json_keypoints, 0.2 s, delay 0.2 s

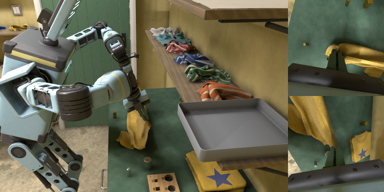R 513 -232 1012, 41 3 -91, 91 4 41, 3. L 489 189 1010, 39 2 -92, 5 -100 0, 4. Base. Camera 411 -1126 1600, 9 88 -47, 99 -11 0
{"right": {"points": [464.6, -235.7, 1121.3, 502.5, -232.7, 1006.9, 523.9, -231.7, 1016.5]}, "left": {"points": [441.7, 186.6, 1119.8, 489.6, 177.7, 1009.5, 488.3, 201.2, 1009.5]}, "base": [0.0, 0.0, 0.000]}

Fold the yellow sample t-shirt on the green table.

{"right": {"points": [491.4, -235.2, 1085.7, 535.6, -232.3, 973.5, 558.0, -231.2, 985.2]}, "left": {"points": [472.7, 186.9, 1083.1, 528.2, 179.6, 976.5, 527.3, 199.6, 976.5]}, "base": [0.0, -0.1, 0.000]}
